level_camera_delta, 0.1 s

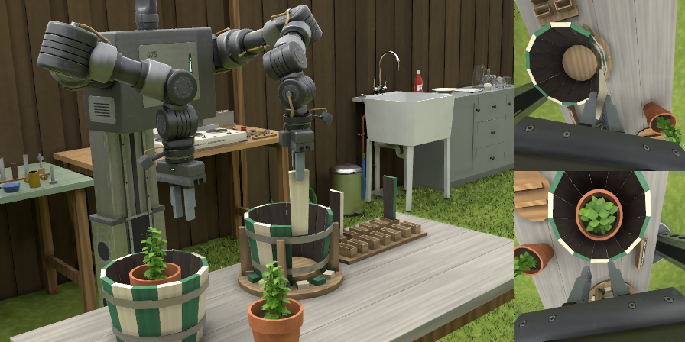R -182 407 1418, 1 100 0, -76 1 66, 30. L 88 367 1581, -1 100 6, 24 6 -97, 11. Base. Camera 684, -1 22 98, 100 4 0

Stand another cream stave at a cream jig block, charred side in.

R500500500 L501550496506500501489 B500500500
